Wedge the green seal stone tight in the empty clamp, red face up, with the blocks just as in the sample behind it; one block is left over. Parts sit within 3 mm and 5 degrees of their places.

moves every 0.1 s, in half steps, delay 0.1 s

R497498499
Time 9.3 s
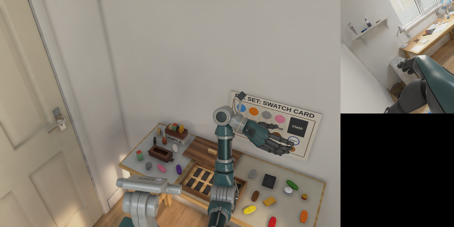C538 R589676442594534509513489401096t515488623i521606624m504606625r487607622l472604602e534734420

Rm500498500
Ri498500500m500481499r500489501l500498501
Ri496500500m500456485r500458494l502476507
Ri495500500m502445462r502437467l506446496
Rm502460457r503450448l507439468
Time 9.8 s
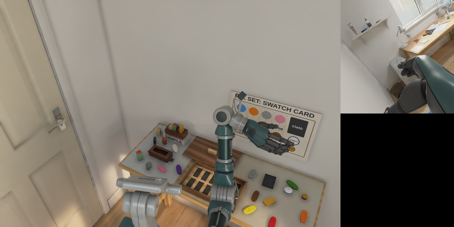C538 R589676442594534509513489401080t515488623i517606624m504560609r488562613l474576609e534734420

Ri498500500m502483470l505462455
Rl501489465
Rm500499494l500500486
Rm500500495r500500498l501500496
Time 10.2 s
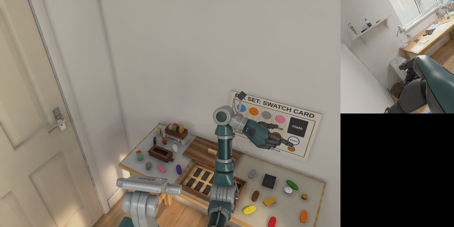C538 R589676442594534509513489401072t515488623i515605624m506544579r490539571l478538564e534734420

R496496497r500501496l501501497
R496486497l500501497e500488500
R496470497l500501498e500472500
R496454497r500500499e500456500
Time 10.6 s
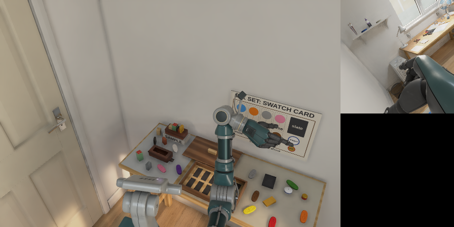C538 R589675442594534509513489401072t515488623i515605624m506544574r490540567l479539560e534731421

R495446498e501448502
R496450500e499450503
R497456499e500456500
R497454499e500456500
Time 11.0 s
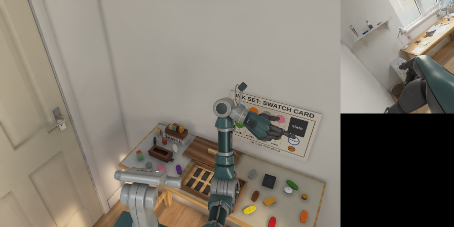C538 R588665442594534509513489401072t515488623i515606624m506544574r490540567l479539560e534721421

R496456497e500458500
R496460497e500462500
R497464499e499466498
R497460499e500460500
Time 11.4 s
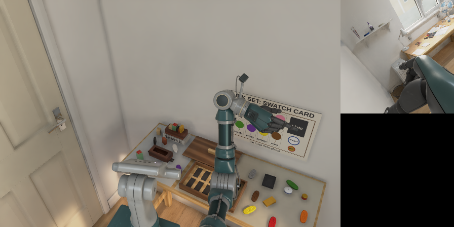C538 R588656442594534509513489401072t515488623i515606624m506544574r490540567l479539560e534713421

R496458497e500460500
R496458497e500460500
R496460497e500460500
R497460499e500460500
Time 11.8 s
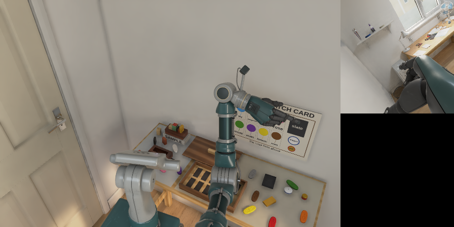C538 R589648442594534509513489401072t515488623i515606624m506544574r490540567l479539560e534705421

R495468498e501468497
R496478497e501478497
R496492497
R497498499
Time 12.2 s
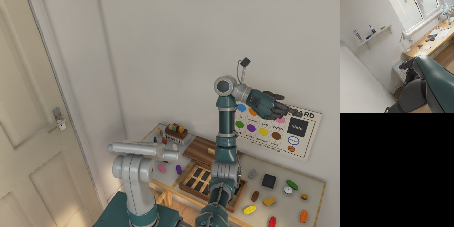C538 R588643442594534509513489401072t515488623i515606624m506544574r490540567l479539560e534700420

hold
hold
hold
B502502502
B506507510
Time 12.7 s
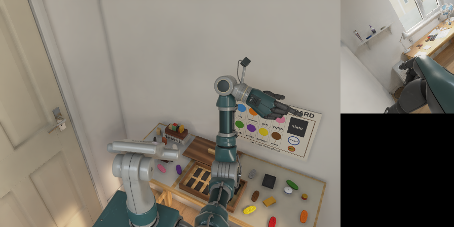C538 R589643442594534509513489401072t515488623i515606624m506544574r490540567l479539560e534700421

B513515521
B520523533
B527531543
B532538552
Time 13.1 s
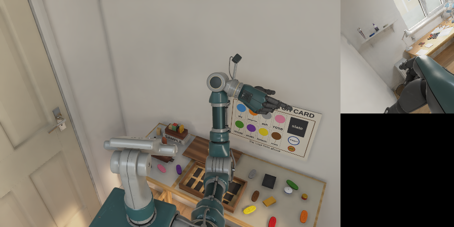C538 R578643457593534515520489403072t515488623i515606624m506544574r490540567l479539560e522700436

B537545560
B540550567
B542553572
B544555575
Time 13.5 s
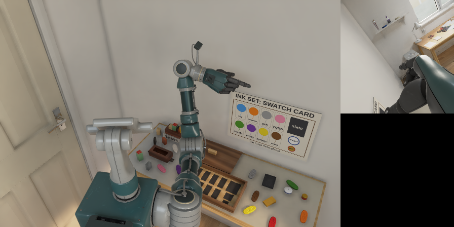C538 R545643497589534531536489407072t515488623i515606624m506544574r490540567l479539560e492700467

B545557577
B545557577
B544556575
B542552571
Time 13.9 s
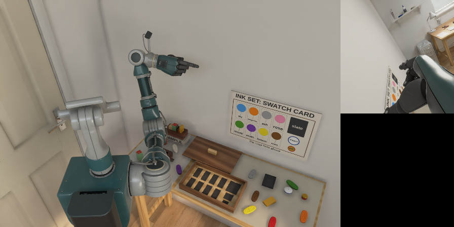C538 R495643537580534549555489417072t515488623i515606624m506544574r490540567l479539560e451700496

B539548565
B535543559
B530537550
B525529541
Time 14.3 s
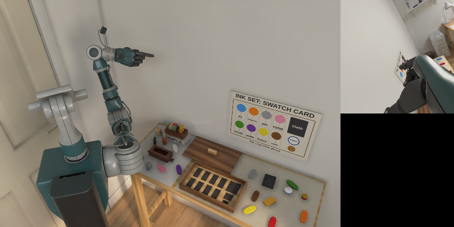C538 R448643560570534563569489428072t515488623i515606624m506544574r490540567l479539560e414700512

B519521530
B512514520
hold
hold
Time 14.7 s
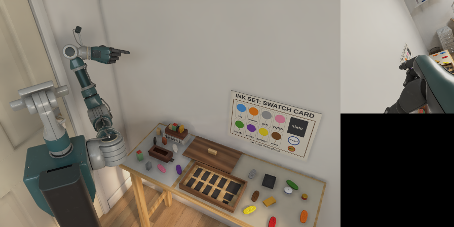C538 R426643568565534568575489434072t515488623i515606624m506544574r490540567l479539560e399700516

hold
hold
hold
hold
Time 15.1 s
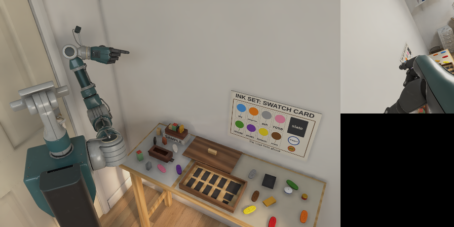C538 R428643568565534568574489434072t515488623i515606624m506544574r490540567l479539560e400700516

hold
hold
hold
hold
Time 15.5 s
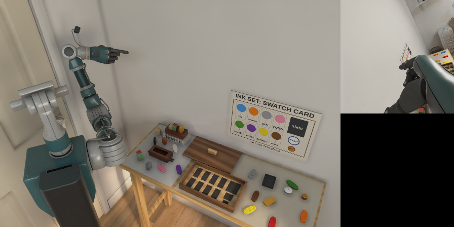C538 R427643568565534568575489434072t515488623i515606624m506544574r490540567l479539560e400700516

R499498498502500499500
R504498498502502495500
R512496501505504488500
R520496503510504484500e516522501
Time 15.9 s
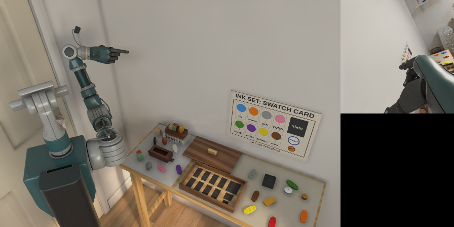C538 R428642569568529568573487433072t515488623i515606624m506544574r490540567l479539560e401701516

R528494506511504478500e521530500
R530492505513506473500e529538499
R532490506515506465500e538544498
R533490507517504459500e546550496
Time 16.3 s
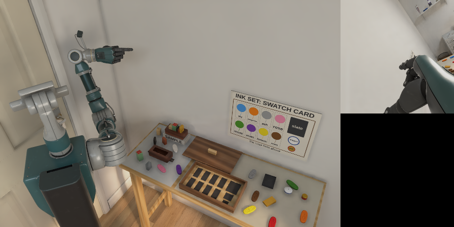C538 R434640570573512567568480429072t515488623i515606624m506544574r490540567l479539560e406708516

R534492509519502454500e552560491
R530496509519500450500e556566486
R528502510518494448500e564570480
R524510512516488444500e571574472
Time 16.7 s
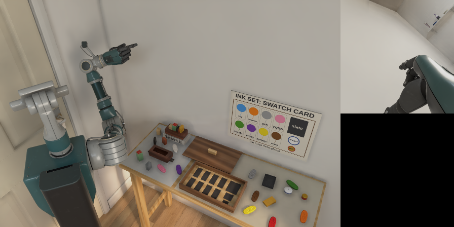C538 R441638573571479567560468427072t515488623i515606624m506544574r490540567l479539560e418721513

R522518511515484442500e577578462
R517526511512478442500e581578453
R507534510507470440500e586574444
R495542507500464439500e593570436
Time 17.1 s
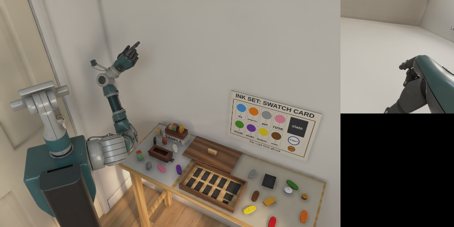C538 R444642576545449573554450432072t515488623i515606624m506544574r490540567l479539560e434737504

R482552505492460438500e597562426
R471562504484456439500e599552421
R462576502475452439500e602540415
R453592497465450442500e603530412
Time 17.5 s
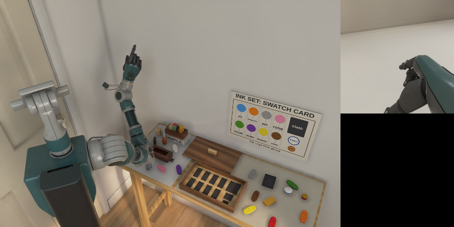C538 R437654578497448585544423454072t515488623i515606624m506544574r490540567l479539560e453748488

R451608492455448445500e604516409
R449622484446450449500e601504408
R456634476439456453500e597490410
R467642468433462458500e593480415
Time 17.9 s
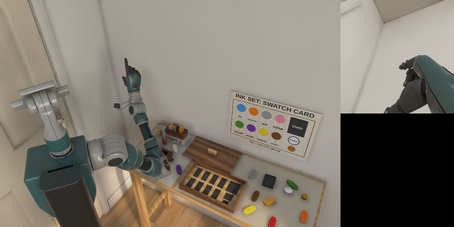C538 R426680576454489588520402498072t515488623i515606624m506544574r490540567l479539560e472750470

R484642461428468466500e586474419
R502636452424476476500e574470422
R523624445425486485500e562470424
R538610439426494492500e551472426
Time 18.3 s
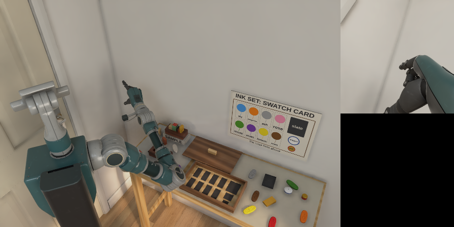C538 R426710566442540571500413549072t515488623i515606624m506544574r490540567l479539560e486746453

R552594436429500499500
R560580434432508504500
R566568432436514507500
R567556429440516507500
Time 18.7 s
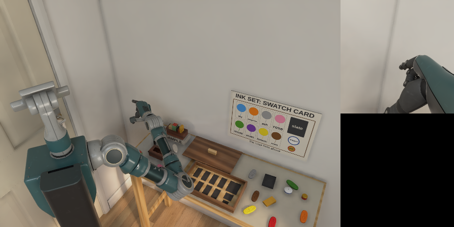C538 R438728552443567547504446584072t515488623i515606624m506544574r490540567l479539560e492742439

R564546428446518506500
R560538430453520505500
R553532434457520504500
R547524439463518503500
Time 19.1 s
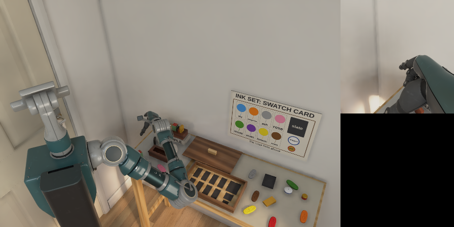C538 R451737537445578529519477596072t515488623i515606624m506544574r490540567l479539560e494738427

R539520446468516503500
R532514454474514502500
R524510465480512501500
R517506473486508499500
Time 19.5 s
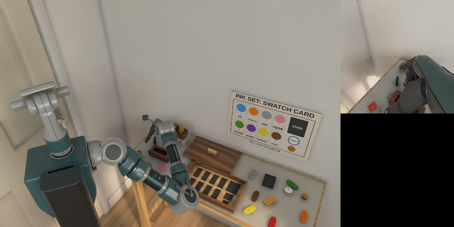C538 R458741527446582520529496596072t515488623i515606624m506544574r490540567l479539560e495736420

R509504482490504498500
R503502492496502500500
hold
hold
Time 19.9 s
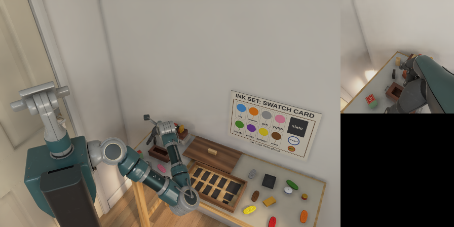C538 R460741525446582517531500595072t515488623i515606624m506544574r490540567l479539560e495735418

hold
hold
hold
R496498500
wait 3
R510510515502514504500t500504501i500497501
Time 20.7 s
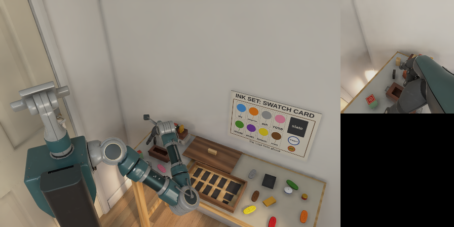C538 R459741525446582517531500595072t515488623i515606624m506544574r490540567l479539560e495735418

R521522532505526509500t500509502i500491502
R526538541506534511500t500511501i500489501
R525548543506534511500t500513500i500488500
R524554542506534511500t500510500i500489500
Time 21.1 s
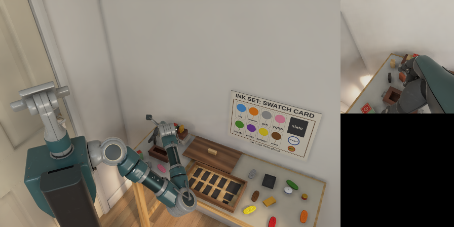C538 R464747531446579529547500588056t515498625i515595626m506544574r490540567l479539560e489741419

R526556541508534511500t500511500i500488500
R526556541510534511500t500513500i500487500
R526556541509534509500t500511500i500488500
R524558542509534509500t500510500i500494500
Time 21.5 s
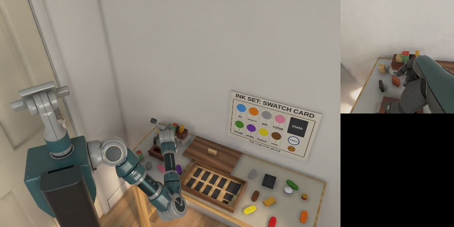C538 R470758541448572546566500575033t515513625i515579625m506544574r490540567l479539560e478752421

R524560542511534508500t500507500i500495500
R523566540510534506500t500501499i500495499
R520564534509530504500t501514497i502481496m500500498r500500498l500500498
R511542521506520503500t500500499i500499500m501500500r500500499l500501500
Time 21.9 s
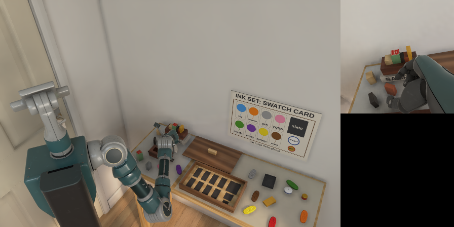C538 R475771550457566561582500558022t515520624i516571625m506544574r490540566l479539559e461761426

Rt501513498i501490498m500500499r500500498l500500499
Rt499495502i498508502m500500501r500500501l500500501
hold
Rt499493501
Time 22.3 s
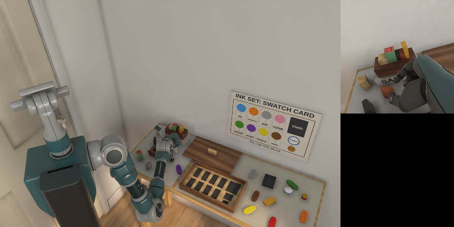C538 R476774552460564565585500553013t515527624i516566625m506543574r490540565l479539559e458762427

hold
Ri500501500
hold
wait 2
R490516515
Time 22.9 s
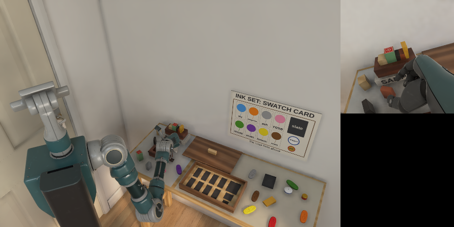C538 R476774552460564565585500553020t515522624i515571626m506544574r490540566l479539559e458762427

R482530530e492506524
R479534534e490506528
R483524524e491504521
R489514513e490502512
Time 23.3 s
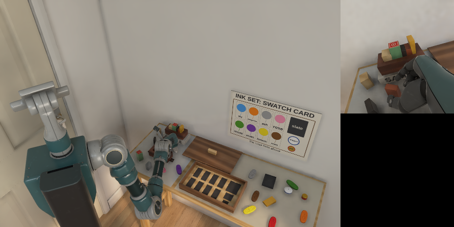C538 R473781558460564565585500553020t515522624i515571626m506544574r490540566l479539559e456763432

R495504503e497502504
hold
hold
hold
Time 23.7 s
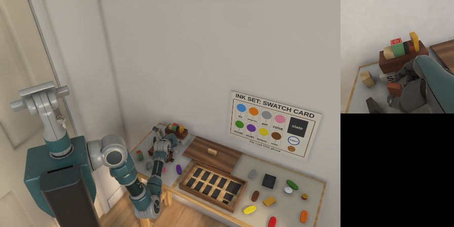C538 R473781558460564565585500553020t515522624i515571626m506544574r490540566l479539559e455764433

hold
Rt500505500i500495500
hold
Ri500494500
Rt500504500i500494500
Ri500494500
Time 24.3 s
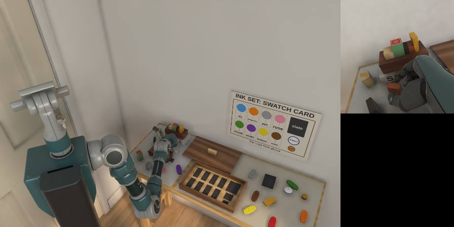C538 R473781558460564565585500553013t515527624i515566626m506543574r490540566l479539559e455764433

Rt500504500i500494500
Rt500504500i501494500
Rt500504500i501494500
Rt500504500i501494500
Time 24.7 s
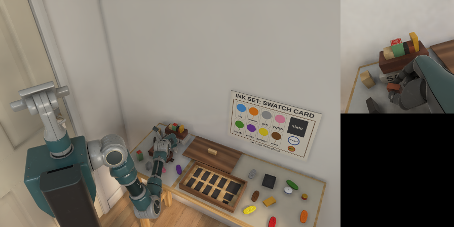C538 R473781558460564565585500553005t515531624i516559626m506543574r490540566l479539559e455764433

Rt500501500i500497499
Rt501506498i501493497m500500499r500500498l500500499
Rt501510496i502489495m500500497r500500497l500500497
R499490498t501512496i502489496l501500497
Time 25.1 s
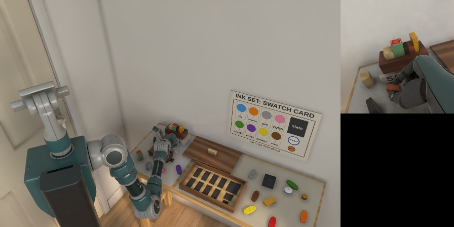C538 R473781558460564565585500552003t515532624i516556626m506544574r490540565l479539559e455764433

R499474498m500500497r500500497
R499448498m500500497r500500497l501501498
R497426499m500500497r500500497l500500498
R497430499m500500497r500500497l500500498
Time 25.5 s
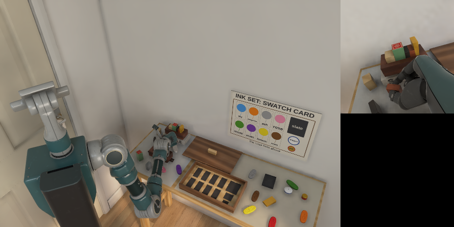C538 R473774558460564565585500552003t515532624i516556625m506544569r490540561l479540555e457763434

R499460498m500500497r500500497l500500498
R499488498
Rm500500497r500501498l500501498
hold
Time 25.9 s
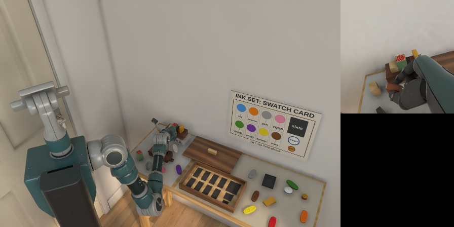C538 R473767558460564565585500552003t515532624i516556625m506544566r491540558l479540553e458763435

R500496496500490500500
R501490488499476498500m500501498r499501499l500501499
R504486482497466499500
R503486480496462497500
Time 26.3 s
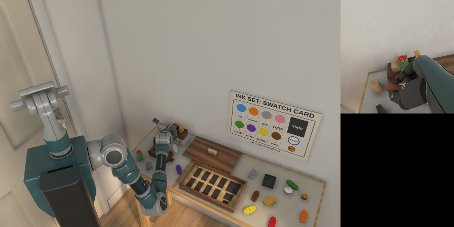C538 R473766556452565558577500564003t515532624i516556625m506545563r490541557l478541551e468759433

R502490483496460497500t502511497r500501499
R501494484496460497500
R501496484496460497500
R500498482496460497500
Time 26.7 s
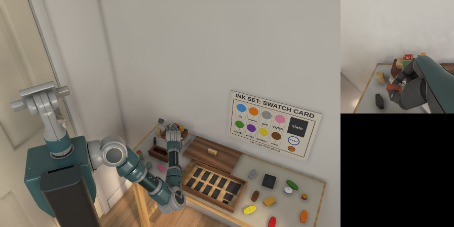C538 R473764553439568541557501582003t515532624i516556625m506545563r490542556l478541551e486747430

R501498484497460499500
R501498484499460498500
R501496484498460496500
R498498483498460496500
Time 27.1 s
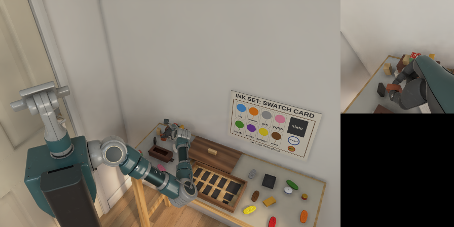C538 R473764549432570522532501595003t515532624i516556625m506545563r490542556l478541551e495738432

R498498483498460496500
R499500485498460496500
R499498485498460496500
R497498486498460496500
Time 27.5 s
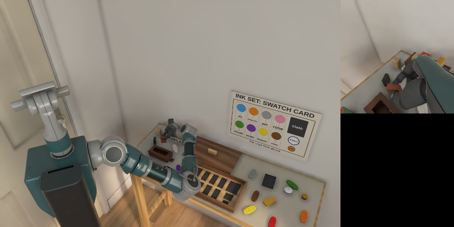C538 R473765545430572499501502600003t515532624i516556625m506545563r490542556l478541551e498735438

R496498484498460496500
R498500483498460496500
R498500483500460496500
R498498483500460496500
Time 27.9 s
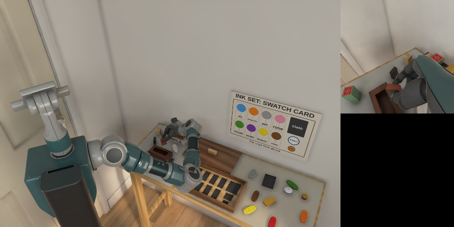C538 R473765541434573482476503597003t515532624i516556625m506545563r490542556l478541551e500731446

R496500484500462496500
R496500484500462496500
R495500482500460496500
R497500481500460496500
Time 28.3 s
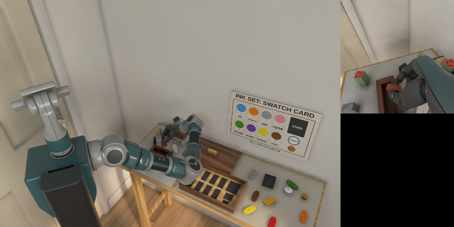C538 R472765538444575465451504587003t515532624i516556625m506545563r490542556l478541551e501728454

R495502482500460496500
R495504482500460496500
R495508482502462495500
R497510481503462496500
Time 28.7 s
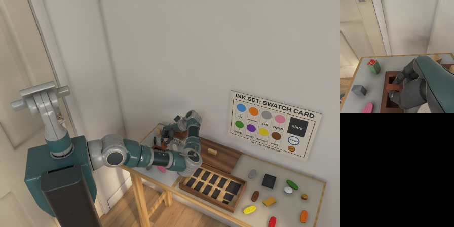C538 R472767534460577450427506568003t515532624i516556625m506545563r490542556l478541551e501725462

R496508484501470497500
R497504490499484498500
hold
hold
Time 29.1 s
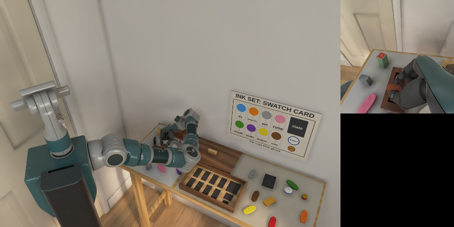C538 R472768532466577446420507560003t515532624i516556625m506545563r490542556l478541551e500725465

hold
R498500492501500502500
R499502489
R499510489
R497516495
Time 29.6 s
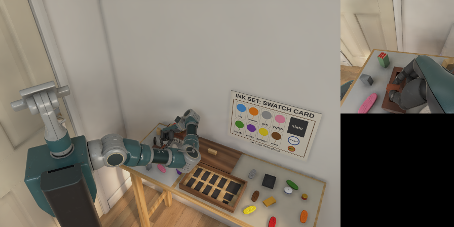C538 R472768531466577446420506559003t515532624i516556625m506545563r490542556l478541551e500725464

R498516496
R499510498
R497506495
R494504492
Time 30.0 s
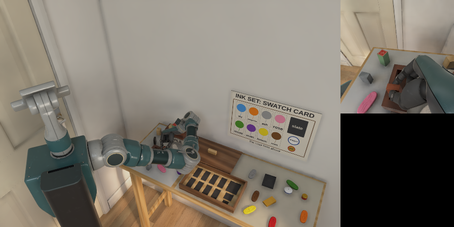C538 R472771531466577446420506560003t515532624i516556625m506545563r490542556l478541551e500726464

R496504493498498501500
R499506498496498505500
R505512504485500510500
R507516510474502516500
